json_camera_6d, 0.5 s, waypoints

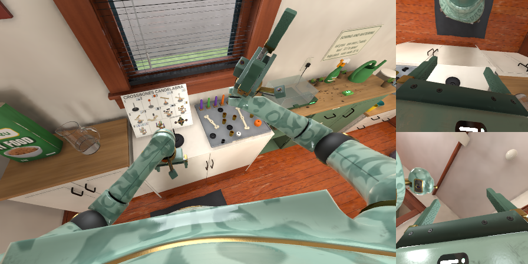R 130 -157 253, -2 -21 -98, 53 -83 17, 110. L -114 154 641, 0 58 82, -99 12 -8, 110. Base. Head -8 55. Camera 877, 0 -58 -82
{"right": {"position": [0.130, -0.157, 0.253], "rotation": [0.846, 0.516, -0.134, 0.533, -0.829, 0.168], "gripper": 0.110}, "left": {"position": [-0.114, 0.154, 0.641], "rotation": [0.147, 0.809, -0.570, -0.989, 0.120, -0.085], "gripper": 0.110}, "base": [0.000, 0.000, 0.000], "head": [-0.147, 0.957]}

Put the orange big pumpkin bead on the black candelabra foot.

{"right": {"position": [0.068, -0.073, 0.272], "rotation": [0.660, 0.736, -0.151, 0.657, -0.663, -0.359], "gripper": 0.110}, "left": {"position": [-0.113, 0.154, 0.641], "rotation": [0.146, 0.809, -0.569, -0.989, 0.119, -0.085], "gripper": 0.110}, "base": [0.000, 0.000, 0.000], "head": [-0.147, 0.957]}
